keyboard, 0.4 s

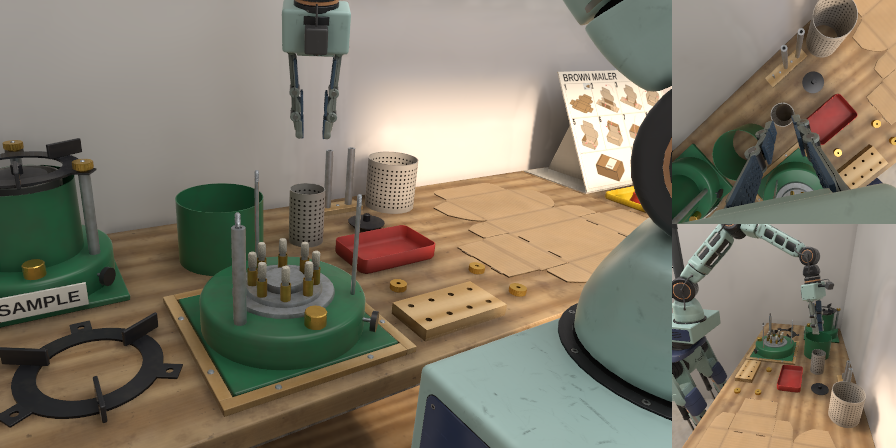R -27 185 855, 0 97 24, 100 -1 5, 30. Base. Camera 398, 2 39 92, 100 -5 0

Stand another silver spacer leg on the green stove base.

> d17 f13 w95 i1 e2
